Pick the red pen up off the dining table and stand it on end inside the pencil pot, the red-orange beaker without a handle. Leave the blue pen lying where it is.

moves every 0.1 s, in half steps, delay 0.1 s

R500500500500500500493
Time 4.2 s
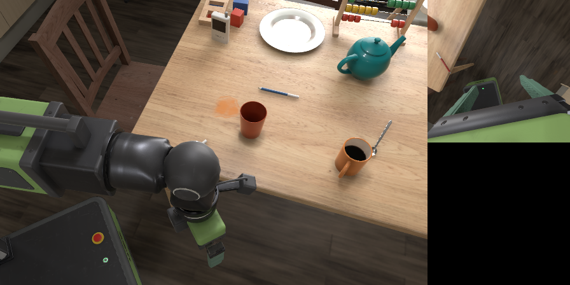C559 R494670300500600500546500411110e469603304

R504500517500498502500
R510500540499496504489
R517500573499494508500
R521500600499492510493
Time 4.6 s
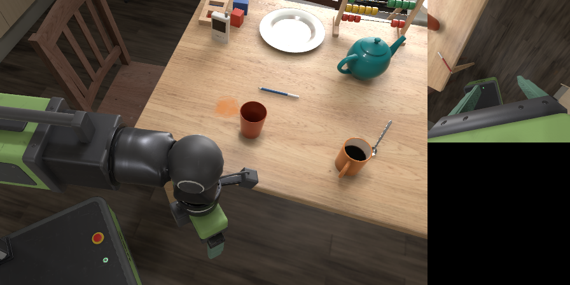C559 R495670303499600500547500412097e470603306

R520498620498492512500
R517498628496490512494
R513498629496490514500
R509496631496490512493
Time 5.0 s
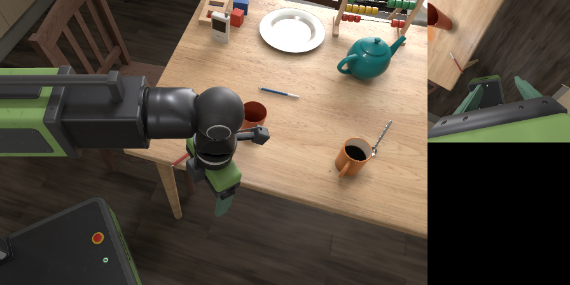C559 R498670323492600497551502414084e477603322

R503496630496490512500
R498496631494490511493
R493496628494490511500
R489496628494490511494
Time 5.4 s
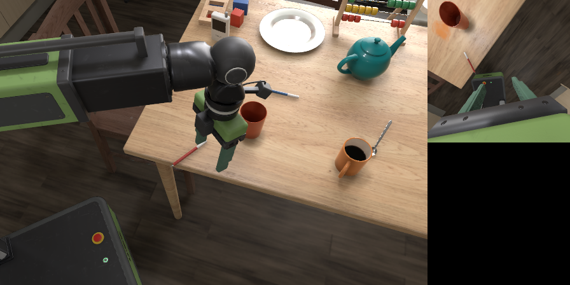C559 R499669346485599493556502417070e483603343

R485494627492490511500
R479492628493490509493
R475492628491492509500
R471492625491492509493
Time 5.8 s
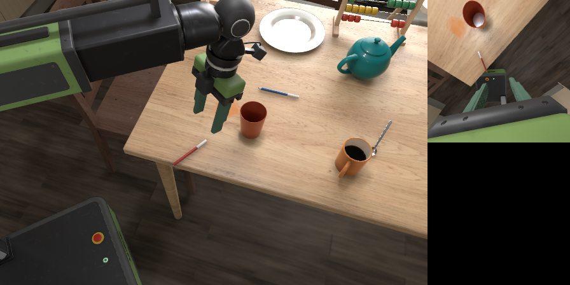C559 R496668367480597487561502421057e485603365

R469494615493492507500
R471494597493492507500
R478496567
R488498537
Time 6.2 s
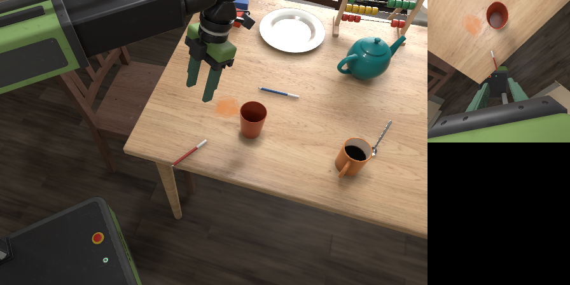C559 R491667386477595480565500424050e484603386

hold
hold
hold
hold
R500506500e500506500
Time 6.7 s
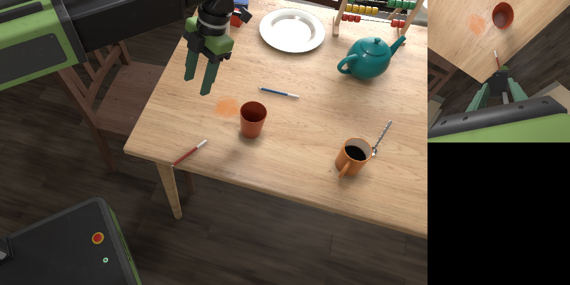C559 R490667389477595480565500424050e483603391

R500514500e500516500
R500526500e500526500
R500538500e500538500
R500548500e498548500
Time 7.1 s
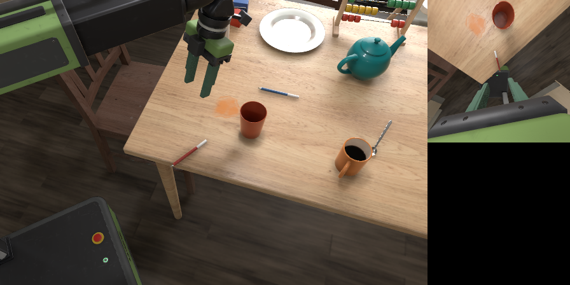C559 R490669389476595480565500424050e483605391

R500558500e496552497
R500568500e493556495
R500568500e495556495
R500568500e494556497
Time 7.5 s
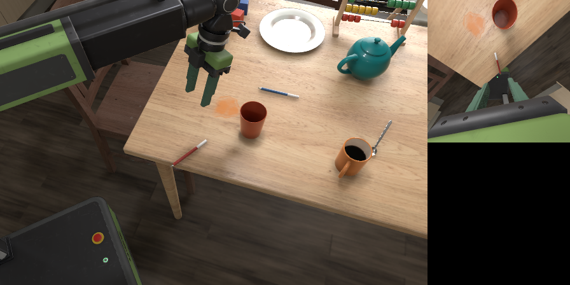C559 R490679389477595481565500424050e483613391

R502568500e496556497
R502568500e498556500
R500566500e498556500
R500566500e498556500
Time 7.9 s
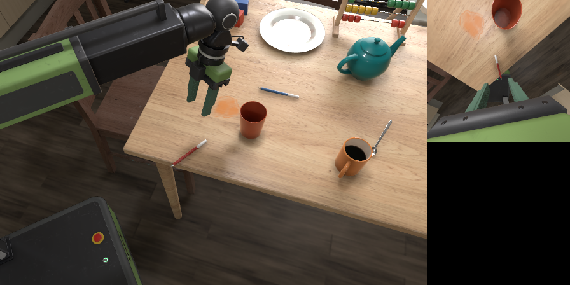C559 R490689389478596481565500424050e483623390

R500566500e498556500
R500566500e498556500
R500570500e496556499
R500568500e496556499
